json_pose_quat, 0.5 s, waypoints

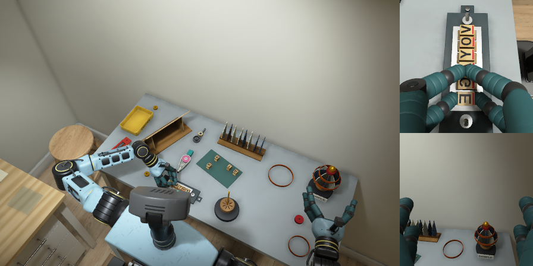R 369 -389 459, 98 19 -9, 18 -98 -7, 112, tips 19 -66 131, 19 66 131, -19 66 131, -19 -66 131. L 376 205 44, 1 -62 -79, -100 -1 0, 0, tips 19 5 131, 19 -8 130, -19 -16 131, -19 16 131. Base. Camera -180 -255 1366, 52 29 -80, 47 -88 -1
{"right": {"position": [0.369, -0.389, 0.459], "rotation": [0.087, -0.737, -0.044, -0.669], "gripper": 0.112, "thumb": [0.019, -0.066, 0.131], "index": [0.019, 0.066, 0.131], "middle": [-0.019, 0.066, 0.131], "ring": [-0.019, -0.066, 0.131]}, "left": {"position": [0.376, 0.205, 0.044], "rotation": [0.228, 0.671, -0.666, 0.232], "gripper": 0.000, "thumb": [0.019, 0.005, 0.131], "index": [0.019, -0.008, 0.130], "middle": [-0.019, -0.016, 0.131], "ring": [-0.019, 0.016, 0.131]}, "base": [0.000, 0.000, 0.000]}

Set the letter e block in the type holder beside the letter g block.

{"right": {"position": [0.369, -0.389, 0.458]}, "left": {"gripper": 0.054, "thumb": [0.019, 0.036, 0.130], "index": [0.019, -0.036, 0.131], "middle": [-0.019, -0.033, 0.131], "ring": [-0.019, 0.034, 0.131]}}
